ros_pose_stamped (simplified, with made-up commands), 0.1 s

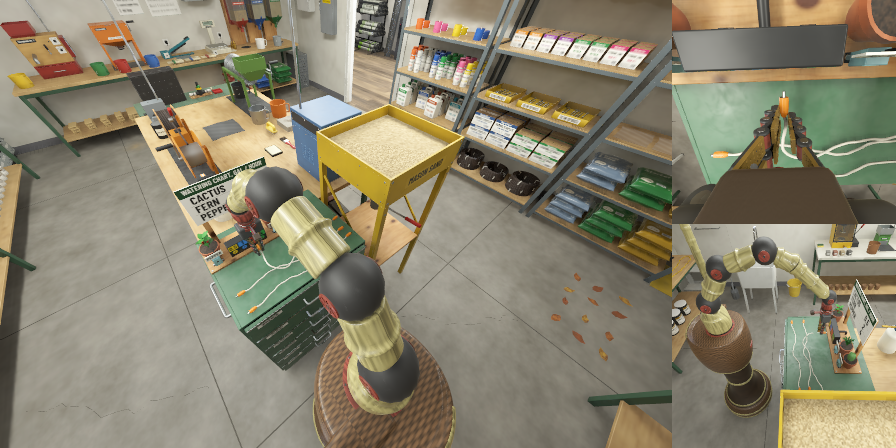R 698 41 69, -1 0 -100, 1 -100 0, 11. Base. Camera 41 142 907, 50 -41 -76, -63 -77 0
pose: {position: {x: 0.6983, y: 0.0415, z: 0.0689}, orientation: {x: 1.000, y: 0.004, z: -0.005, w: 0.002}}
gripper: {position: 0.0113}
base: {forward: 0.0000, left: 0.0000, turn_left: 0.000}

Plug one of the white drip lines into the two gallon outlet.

pose: {position: {x: 0.7049, y: 0.0417, z: 0.0534}, orientation: {x: 1.000, y: 0.003, z: -0.002, w: 0.004}}
gripper: {position: 0.0002}
base: {forward: 0.0001, left: 0.0000, turn_left: 0.000}
